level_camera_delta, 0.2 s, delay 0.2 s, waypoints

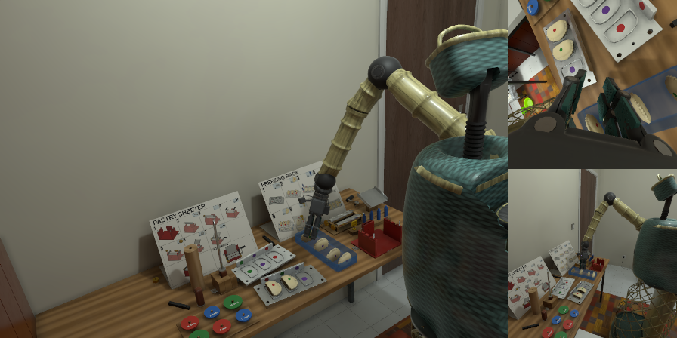R 137 895 1387, -35 88 -31, 24 40 88, 32. Base. Camera 1046, -4 39 92, 99 11 0

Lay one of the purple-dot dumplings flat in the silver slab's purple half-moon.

R525518545524453497500 B500500500
